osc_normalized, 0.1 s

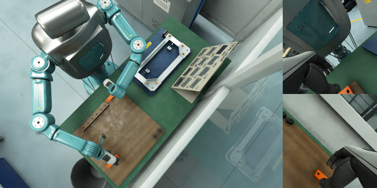R 662 -376 105, 0 0 -100, 100 -1 0, 39, tips 15 20 124, 21 74 125, 4 74 125. L 346 -63 104, -1 0 -100, 100 3 -1, 39, tips 15 -20 124, 21 -74 125, 4 -74 125. Base. Camera 699 -156 1201, -15 17 -97, 75 67 0

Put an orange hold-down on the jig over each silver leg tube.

[0.000, 0.000, 0.000, 0.000, 0.000, 0.000, 0.18, 0.000, 0.000, 0.000, 0.000, 0.000, 0.000, 0.000, 0.000, 0.000, 0.000, 0.000, 0.000, 0.000, 0.000, 0.000, 0.18, 0.000, 0.000, 0.000, 0.000, 0.000, 0.000, 0.000, 0.000, 0.000, 0.045, -0.091, 0.000]
